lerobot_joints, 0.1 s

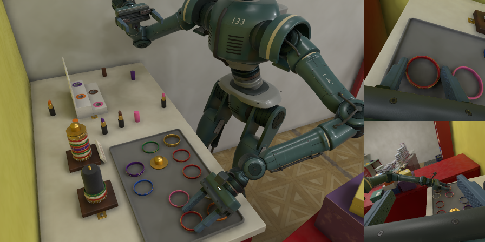R joints 43 47 -15 122 -62 56 -23, 398 -97 382, 15 99 -7, 99 -15 -8, 110. L joints 34 70 -56 96 -143 20 40, 565 382 22, 81 -16 -56, -18 -98 1, 59. Torso joints 416. Base. Camera 890 762 703, -49 -65 -59, -80 60 0
{"right_j1.pos": 43.3, "right_j2.pos": 47.4, "right_j3.pos": -15.3, "right_j4.pos": 121.8, "right_j5.pos": -62.1, "right_j6.pos": 56.4, "right_j7.pos": -22.7, "right_grip.pos": 100, "left_j1.pos": 34.1, "left_j2.pos": 69.6, "left_j3.pos": -56.3, "left_j4.pos": 96.3, "left_j5.pos": -143.3, "left_j6.pos": 20.2, "left_j7.pos": 39.9, "left_grip.pos": 54, "t1.pos": 416.4, "forward.pos": 0.0, "left.pos": 0.0, "turn_left.pos": 0.0}

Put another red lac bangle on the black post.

{"right_j1.pos": 43.3, "right_j2.pos": 47.4, "right_j3.pos": -15.3, "right_j4.pos": 121.8, "right_j5.pos": -62.1, "right_j6.pos": 56.5, "right_j7.pos": -22.7, "right_grip.pos": 100, "left_j1.pos": 38.2, "left_j2.pos": 71.2, "left_j3.pos": -56.9, "left_j4.pos": 99.0, "left_j5.pos": -137.8, "left_j6.pos": 23.5, "left_j7.pos": 36.5, "left_grip.pos": 51, "t1.pos": 416.4, "forward.pos": 0.0, "left.pos": 0.0, "turn_left.pos": 0.0}
